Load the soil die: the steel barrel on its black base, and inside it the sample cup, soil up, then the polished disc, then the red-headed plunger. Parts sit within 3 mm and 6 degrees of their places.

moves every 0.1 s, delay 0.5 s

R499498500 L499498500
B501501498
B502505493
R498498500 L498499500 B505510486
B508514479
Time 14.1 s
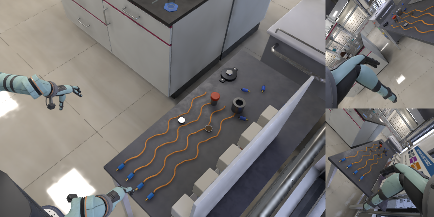C555 R467742328500600500568500573080t513490603i518589604m503590605e421675247 L404762441500600500431500427080t513510603i518411604m503410605e319738446

B510518472
L499500502 B512523465
B515527459
B518531453
B520535447
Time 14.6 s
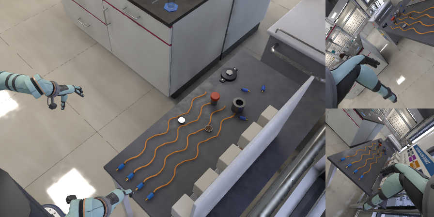C555 R466742326500600500571500571080t513490603i518589604m503590605e418675247 L407762441500600500429500430080t513510603i518411604m503410605e321738448

B522538442
B524541438
B525543434
R499499500 B527546429
B529548426
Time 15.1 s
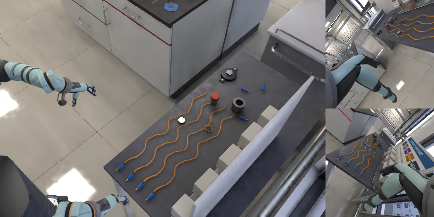C555 R461742321500600500581500559080t513490603i518589604m503590605e403675250 L420762444500600500419500441080t513510603i518411604m503410605e335738463

B530549423
B530551421
B531552420
B532552419
B532552419
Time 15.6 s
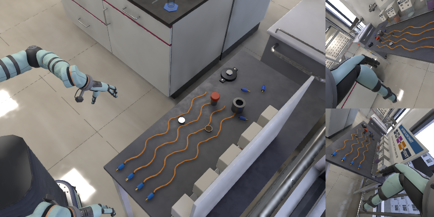C555 R450742315500600500593500536080t513490603i518589604m503590605e377675261 L442762444500600500407500464080t513510603i518411604m503410605e364738484

B532552419
B531552420
B530551421
B530549424
B529548426
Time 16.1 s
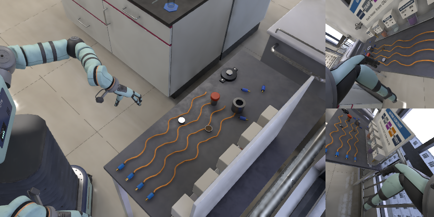C555 R437742311500600500600500509080t513490603i518589604m503590605e349675282 L465762438500600500400500491080t513510603i518411604m503410605e405738498

B527545430
B525543434
B523540439
B521537443
B520534448
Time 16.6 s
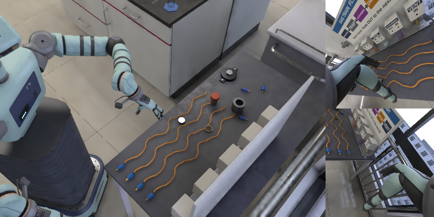C555 R422742312500600500598500478080t513490603i518589604m503590605e330675311 L488762424500600500403500522080t513510603i518411604m503410605e449738499

B517530454
B515526460
B512522467
B510518473
B507513480
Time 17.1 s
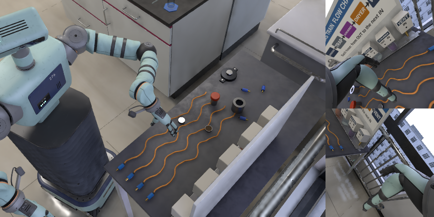C555 R410742316500600500588500452080t513490603i518589604m503590605e321675338 L504762406500600500412500548080t513510603i518411604m503410605e484738490

B504509487
B502504494
hold
hold
hold
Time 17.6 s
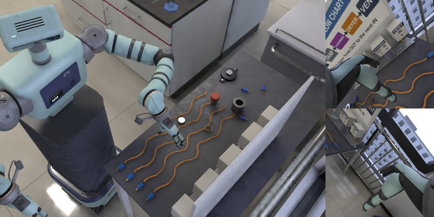C555 R405742319500600500581500442080t513490603i518589604m503590605e319675354 L510762396500600500419500559080t513510603i518411604m503410605e503738481

hold
hold
hold
hold
Li501500500m501500500
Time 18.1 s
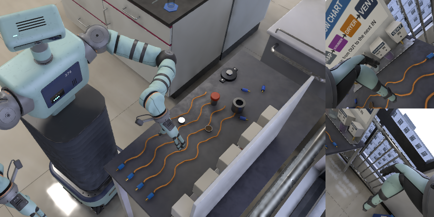C555 R404742319500600500580500440080t513490603i518589604m503590605e319675357 L510762394500600500421500561080t513510603i518411604m503410605e506738479

Li502500500
Lm502500500
hold
hold
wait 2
L505499506t500497501i500507501m500504500
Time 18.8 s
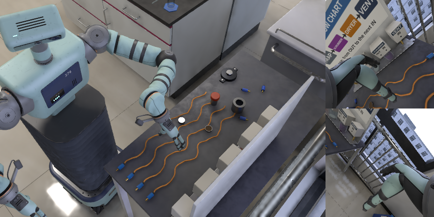C555 R404742319500600500580500440080t513490603i518589604m503590605e319675357 L510762394500600500420500561080t513510603i519411604m505410605e505738479

L512501512500499500500t500496501i500508501m500505500
L523503520500498500500t500496501m500505500
L531504527500497500500t500495501i500503500m500505500
L537506532500496500500i501500500m500501500
L540507535500496500500t500490502i500504501m500504501
L540507535500496500500t500499500i500501500m500502500
L540507535500496499500t500496500i500503500m500503500
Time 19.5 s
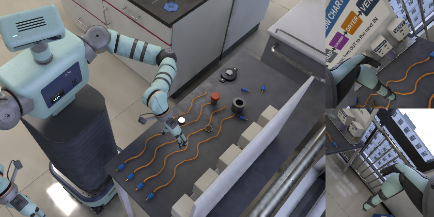C555 R404742319500600500580500440080t513490603i518589604m503590605e319675357 L514763397500600500420500560078t513507604i520418605m505414605e506739482

L539508534500496499500t500487501i500507501m500507500
L539508534500496500500t500502499i500498500m500501500
L540508534500496500500t500504499m500499500
L540509534500497499500
L539509534500497499500
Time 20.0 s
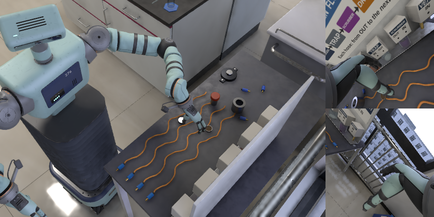C555 R404742319500600500580500440080t513490603i518589604m503590605e319675357 L535767415499600500416499554067t513501606i520421606m505419606e506740499

L539509534500496499500
L539510533500496499500
L539511533500496499500
L538512533500496500500
L537513532500496500500
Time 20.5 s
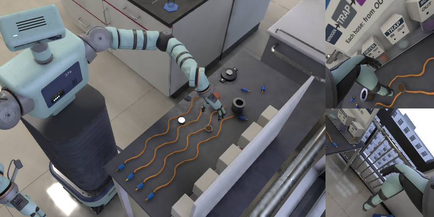C555 R404742319500600500580500440080t513490603i518589604m503590605e319675357 L555772433499600500413499549067t513500605i520420606m505421606e504740511

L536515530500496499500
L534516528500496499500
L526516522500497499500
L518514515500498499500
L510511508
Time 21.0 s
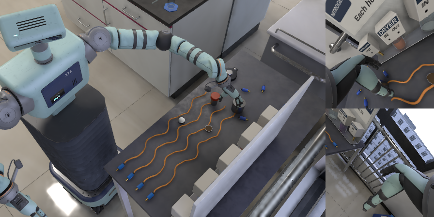C555 R404742319500600500580500440080t513490603i518589604m503590605e319675357 L580780454499600500409499542068t513501605i520420606m505420605e503740513

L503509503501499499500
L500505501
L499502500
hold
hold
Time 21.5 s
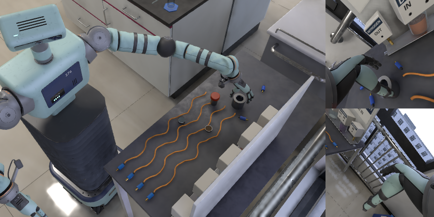C555 R404742319500600500580500440080t513490603i518589604m503590605e319675357 L594788466499600499407500537068t513501605i520420606m505420605e505741503

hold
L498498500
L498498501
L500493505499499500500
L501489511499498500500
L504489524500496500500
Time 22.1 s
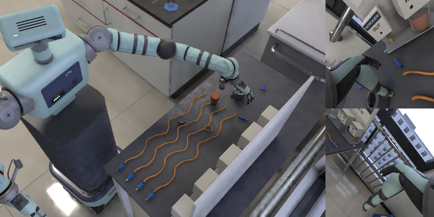C555 R404742319500600500580500440080t513490603i518589604m503590605e319675357 L596792467500600500407500536068t513501605i520420606m505420605e505742500

L507492535500495500500
L506497534500495500500
L505502528500496500500
L503505519500497500500
L501505509
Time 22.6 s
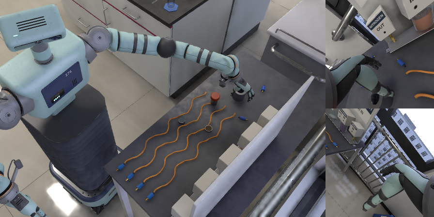C555 R404742319500600500580500440080t513490603i518589604m503590605e319675357 L596790469500600500406500535068t513501605i520420606m505420605e505741502

L499504504
L498502501
L498500500
hold
L498499500500499500500
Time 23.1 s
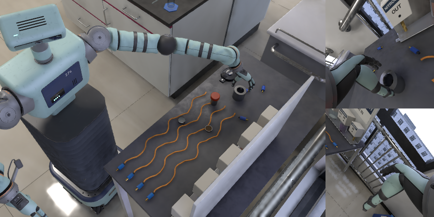C555 R404742319500600500580500440080t513490603i518589604m503590605e319675357 L600790485500600499404500527068t513501605i520420606m505420605e506739504

hold
hold
hold
hold
L498497501
L497496501
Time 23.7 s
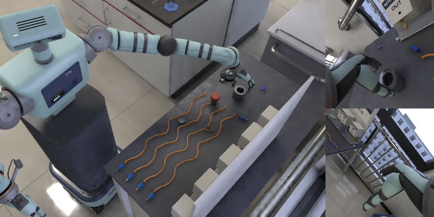C555 R404742319500600500580500440080t513490603i518589604m503590605e319675357 L600792486500600500403500526068t513501605i520420606m505420605e506739503

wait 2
L498505501m500501500
L498513501t500498500
L499517501t500490501i500504501m500505500
L499517501t500499500i500499500m500501500
L497512500t500491500i500504500m500505499
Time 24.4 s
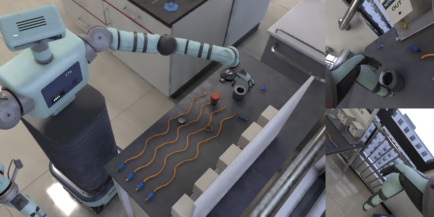C555 R404742319500600500580500440080t513490603i518589604m503590605e319675357 L599792486500600500403500526068t513501605i520420606m505420605e505740505

L497506499t500504499i500499499m500499500
L497501500t500499500i500499500m500502500
Lt500505499i500499499m500498500
Lm500498500
Li500501500
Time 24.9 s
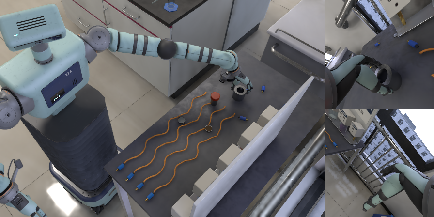C555 R404742319500600500580500440080t513490603i518589604m503590605e319675357 L599799486500600499403500526061t513496605i520422606m505423605e506740498

hold
Lt500501500
L498498501
Lm500501500
hold
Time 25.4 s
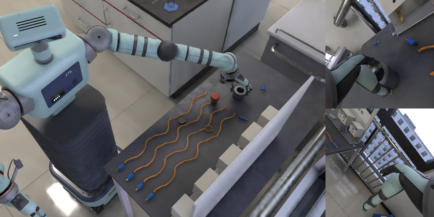C555 R404742319500600500580500440080t513490603i518589604m503590605e319675357 L599801486500600499403500526063t513497605i520421605m505422605e506740496

hold
Lt500493500i500504500m500505500
Lt500487500i500510500m500511500
Lt500487500i500511500m500505500
Lt500497501i500499500m500500499
Lt501485499i499504500m500506499
Lt502471495i499512500m500514498
Lt503461489i498519498m500520496
Lt503463490i498519498
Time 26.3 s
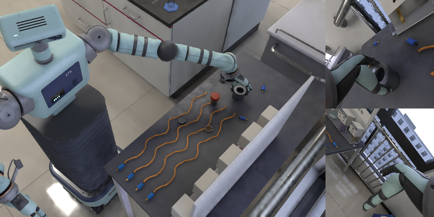C555 R404742319500600500580500440080t513490603i518589604m503590605e319675357 L599801486500600500403500526055t513494604i520426606m505426606e506740496

Lt503462489i498521498m500521496
L498498500
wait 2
L498495500e499503509
L498491500e498504516
L498485502e497502516
L497479503e498499517
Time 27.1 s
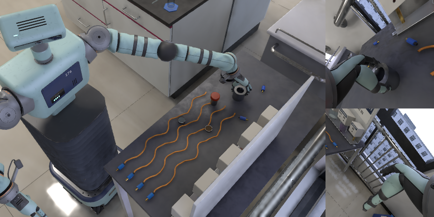C555 R404742319500600500580500440080t513490603i518589604m503590605e319675357 L599801486500600500403500526052t513491605i521426606m505426605e506740496

L495474508500499499500e498496522
L494469514500498499500e498493526
L493468522500498500500e496491528
L492471530500498500500
L492474535500498500500
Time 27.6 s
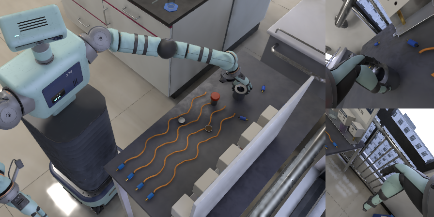C555 R404742320500600500580500440080t513490603i518589604m503590605e319675357 L599799486499600500403500526052t513491605i521426606m505426605e505742501

L491477538500498500500
L490484540500498500500
L490491540500497500500
L492498534
L493503526500499500500
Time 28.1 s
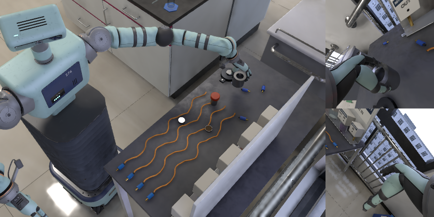C555 R404742320500600500580500440080t513490603i518589604m503590605e319675357 L597786496500600500403500523052t513491605i521426606m505426605e502738518

L495506516500499500500
L497505507
L498502502501499500500
L498500500
L498498499500500499500
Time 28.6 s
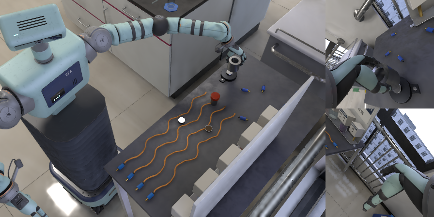C555 R404742320500600500580500440080t513490603i518589604m503590605e319675357 L592781518500600500402500519052t513491605i521426606m505426605e497735531

hold
hold
hold
hold
hold
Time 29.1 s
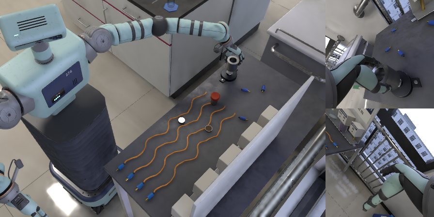C555 R404742320500600500580500440080t513490603i518589604m503590605e319675357 L592785522500600501401499517052t513491605i521426606m505426605e496736532

L497495499
hold
L498495500
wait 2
L498503500
L498510501
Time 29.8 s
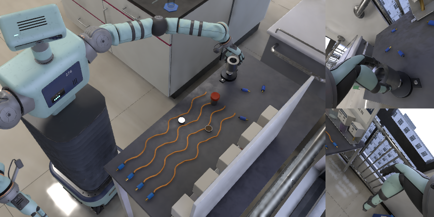C555 R404742320500600500580500440080t513490603i518589604m503590605e319675357 L591785521500600500402500517052t513491605i521426606m505426605e496737533

L498513501
L498514501i496521497
L498511500
L498507500
L498505499
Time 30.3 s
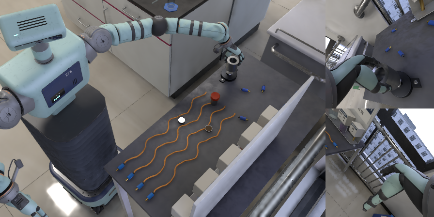C555 R404742320500600500580500440080t513490603i518589604m503590605e319675357 L591786521500600501402500518052t513491605i521426606m505426605e496737532

L498503499
L498500500
hold
hold
L498498500t501480497i499511500m501511499
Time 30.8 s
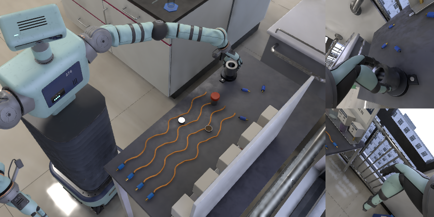C555 R404742320500600500580500440080t513490603i518589604m503590605e319675357 L591795522500600500402500518052t513491605i520426605m505426605e496741530

Lt500501500i500501500m500501500
Li500499500m500499500
Lt500501500i500498500m500498500
Lt500501500i499498500m500498500
Lt500502500i499498500m500498500
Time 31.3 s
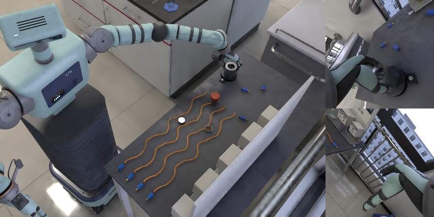C555 R404742320500600500580500440080t513490603i518589604m503590605e319675357 L591797522500600500402500518052t513491605i520426605m505426605e496742529

L499498500t500509499i500493500m500493500
Lt500507500m500494500
Lt500504500i500497500m501497500
Lt500499500i500502500m501502500
Li500504500m500504500
Li500504500
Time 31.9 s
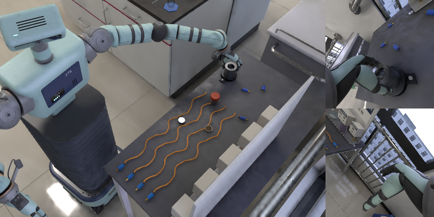C555 R404742320500600500580500440080t513490603i518589604m503590605e319675357 L591797522500600501402500517059t513495605i520423605m505423606e496742529

hold
hold
hold
L499498501
hold
L499498500
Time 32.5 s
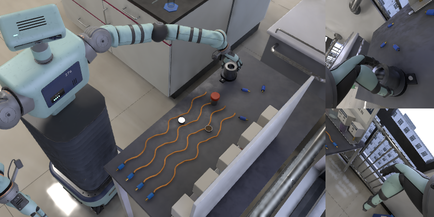C555 R404742320500600500580500440080t513490603i518589604m503590605e319675356 L591797522500600501402500517065t513499604i520421606m505421606e496742529

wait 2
L499491500
L499484500t500497500i500502500m500502500
L497479497t500491500i500507500m500508500
L495475492500501500500t500495500i500501500m500505500
L489479478500503500500t500490500i500504500m500504499
L483486463500505500500t500499500i500501500m501502500e495490513
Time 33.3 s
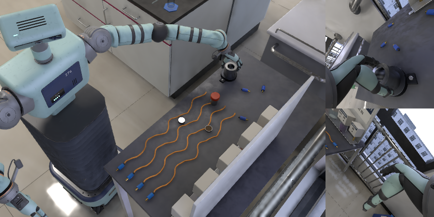C555 R404742319500600500580500440080t513490603i518589604m503590605e319675357 L591797522500600500402500517065t513499604i520422606m505422606e496742529

L480491456500505500500t499496500i500504500m501505500
L479494454499505500500i500504500m500505500
L479496453499506501500i500504500
L479498453499506501500t500499500i500504500
L480499453499505500500t501489499i500504500m500506499
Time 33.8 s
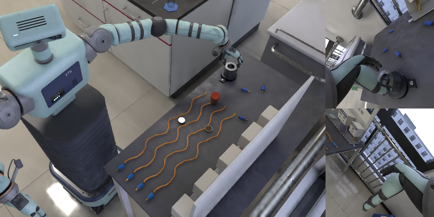C555 R404742320500600500580500440080t513490603i518589604m503590605e319675357 L589787517500600501402500519053t513492604i520426606m505428606e495738534

L480500453499505500500t500499500i500502500m501500500
L479502453500506500500m500499500
L479503453500506500500t500505500
L479504453499505500500
L480505454499505500500
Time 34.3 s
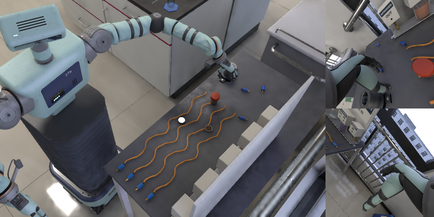C555 R404742319500600500580500440080t513490603i518589604m503590605e319675357 L579785491500600501404500529044t512489604i520431606m505433605e494736536

L480508455500505501500
L480511456500505501500
L482514459499505500500
L484516465499505500500
L488517474500504500500
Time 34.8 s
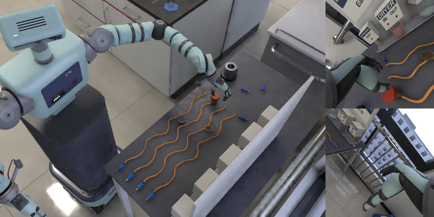C555 R404742319500600500580500440080t513490603i518589604m503590605e319675357 L568787464501600501408500539042t513488604i520433606m505433605e497741529

L492517484500503499500
L495514492
L498509498499501500500
L499505501
L499502501
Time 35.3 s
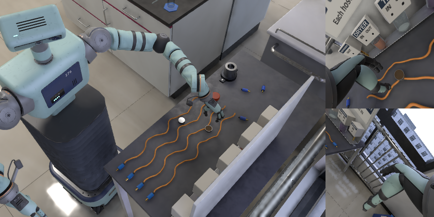C555 R404742319500600500580500440080t513490603i518589604m503590605e319675357 L559795441500600500412500547042t513488604i520433606m505433605e500749516

hold
hold
hold
hold
L500499501
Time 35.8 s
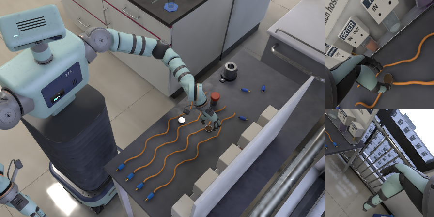C555 R404742319500600500580500440080t513490603i518589604m503590605e319675357 L557802436500600500414500550042t513488604i520433606m505433605e499754512

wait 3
L500505502
L500511502
L499512501
L499511501
hold
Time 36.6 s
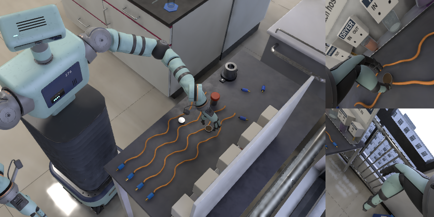C555 R404742319500600500580500440080t513490603i518589604m503590605e319675357 L557802436500600500414500550042t513488604i520433606m505433605e499754512

L499500501
hold
Lt500494500i500506500m500505500
Lt500488500i500511500m500511500
Lt500488500i500513500m500512500
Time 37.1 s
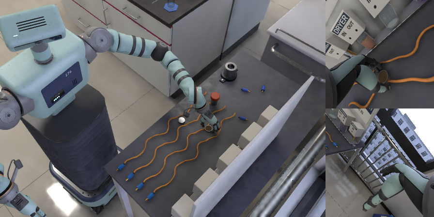C555 R404742319500600500580500440080t513490603i518589604m503590605e319675357 L557808436500600500414500550042t513488604i520433606m505433605e498756511

Lt500490500i500506500m500507500
Lt500498499i500502499m500500499
Lt501492498i499503498m500502498
Lt501487497i499506498m500505498
Lt501486497m500506498
Lt501486496i499508498m500507498
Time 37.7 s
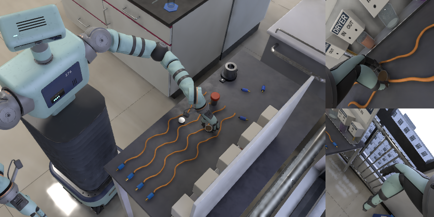C555 R404742319500600500580500440080t513490603i518589604m503590605e319675357 L557808436501600500414500550028t513482605i520442606m505441606e498757511

Lt501486497
hold
hold
L500491501
L500483503
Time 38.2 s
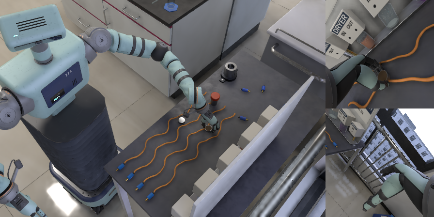C555 R404742319500600500580500440080t513490603i518589604m503590605e319675357 L557808436500600500414500550027t513481604i520441605m505441605e498757511

L503472510500498500500
L507464519500496500500
L512465530500495500500
L516470539500495500500
L518476544500495501500
